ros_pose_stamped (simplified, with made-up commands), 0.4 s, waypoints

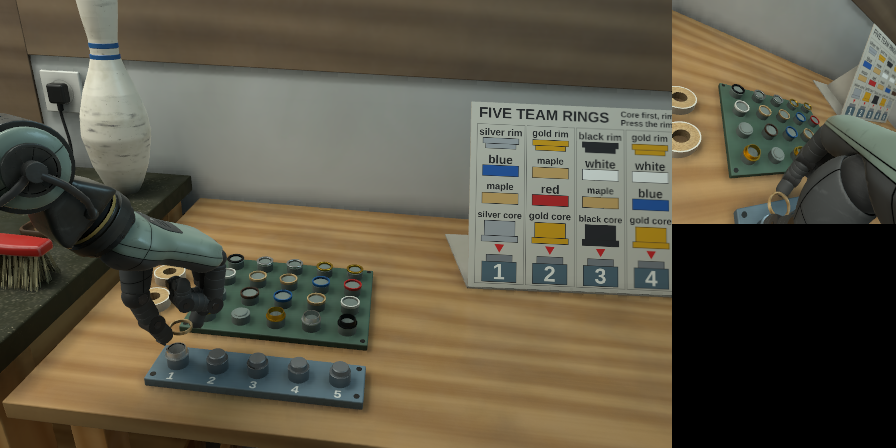R 369 -252 60, 3 -1 -100, 64 -77 3, 10, tips 19 35 148, 21 76 150, 8 53 80, -13 50 71. Camera -110 -392 414, 90 -7 -42, -6 -100 4
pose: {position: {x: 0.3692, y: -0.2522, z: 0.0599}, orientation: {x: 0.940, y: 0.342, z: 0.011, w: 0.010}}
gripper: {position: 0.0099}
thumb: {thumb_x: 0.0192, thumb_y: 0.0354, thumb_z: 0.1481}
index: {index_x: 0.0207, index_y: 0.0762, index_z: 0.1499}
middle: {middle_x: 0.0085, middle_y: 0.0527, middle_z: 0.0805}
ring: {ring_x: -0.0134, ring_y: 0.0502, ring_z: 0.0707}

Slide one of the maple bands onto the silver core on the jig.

pose: {position: {x: 0.3700, y: -0.2528, z: 0.0594}, orientation: {x: 0.940, y: 0.342, z: 0.010, w: 0.009}}
gripper: {position: 0.0000}
thumb: {thumb_x: 0.0195, thumb_y: 0.0394, thumb_z: 0.1472}
index: {index_x: 0.0210, index_y: 0.0718, index_z: 0.1489}
middle: {middle_x: 0.0084, middle_y: 0.0526, middle_z: 0.0809}
ring: {ring_x: -0.0134, ring_y: 0.0503, ring_z: 0.0706}
